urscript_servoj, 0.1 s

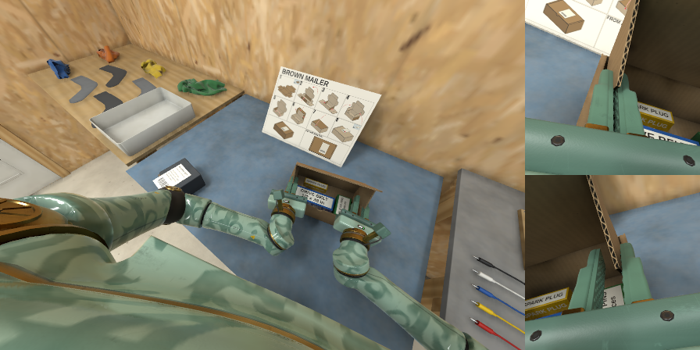R joints 23 34 -68 108 -35 -84 125, 484 -161 110, 99 -9 -9, -10 -99 -8, 17. L joints 40 20 -90 99 -19 -102 135, 484 54 107, 99 4 -10, 5 -100 8, 2. Torso joints 352. Base. Camera 129 28 599, 55 22 -80, 37 -93 0
servoj([0.4047, 0.5927, -1.1952, 1.8779, -0.6088, -1.4661, 2.1801]) # right
rq_move(216) # right
servoj([0.6987, 0.3541, -1.5655, 1.7232, -0.3264, -1.7800, 2.3582]) # left
rq_move(250) # left
set_torso([0.352])
set_base([0.000, 0.000, 0.0000])

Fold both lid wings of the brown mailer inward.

servoj([0.4056, 0.5934, -1.1958, 1.8760, -0.6110, -1.4639, 2.1823]) # right
rq_move(191) # right
servoj([0.7026, 0.3571, -1.5685, 1.7260, -0.3288, -1.7766, 2.3575]) # left
rq_move(255) # left
